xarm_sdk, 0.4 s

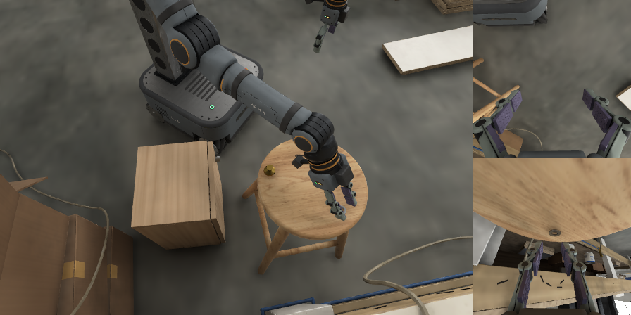R 730 -314 490, 61 -9 -79, 14 99 -1, 36. L 422 217 456, 0 0 -100, 0 100 0, 106. Camera 646 -616 1141, -28 36 -89, 82 57 -3
right.set_servo_cartesian([729.6, -313.6, 490.4, -179.6, 38.1, 172.2])
right.set_gripper_position(287)
left.set_servo_cartesian([422.4, 217.0, 455.6, 179.9, -0.1, -180.0])
left.set_gripper_position(850)

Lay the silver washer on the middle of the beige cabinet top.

right.set_servo_cartesian([731.0, -309.0, 471.1, -179.6, 38.1, 172.2])
left.set_servo_cartesian([422.5, 217.0, 454.8, 179.9, -0.1, -180.0])
